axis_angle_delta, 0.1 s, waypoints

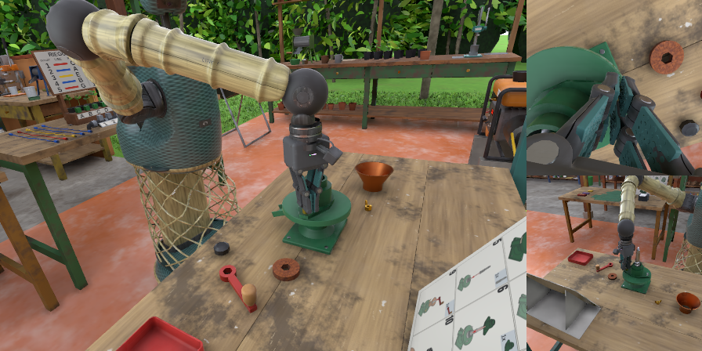R 880 -258 125, 1 0 -100, -47 -88 0, 3. Base. Camera 1207 -729 453, -63 66 -41, 74 66 -8

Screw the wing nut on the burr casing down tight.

position: -0.3 -0.3 -0.2; rotation: 0.00 0.00 -1.00 33.7; gripper: 0.0
base: 0.0 0.0 0.1
